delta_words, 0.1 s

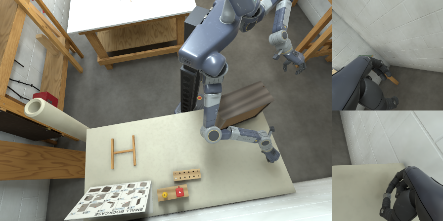R 552 1170 175, 0 100 -2, 80 -1 -60, 3, tips 18 33 106, 18 58 108, 6 44 64, -10 42 57, -22 42 52. L 681 911 630, 24 96 -15, -81 28 51, 44, tips 15 -17 124, 24 -76 125, 6 -77 125, -10 -40 66, -22 -39 60. Base. Camera 2031, -7 91 40, 100 8 0

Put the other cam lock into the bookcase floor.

R up 28 away 5 tipaway 7 tipright 5 close 3t500504498i501494497m500500499r499501499l500500500 L right 1 up 1 tipaway 0 close 1t500500500i500500500m500500500r500500500l500500500 B500500500
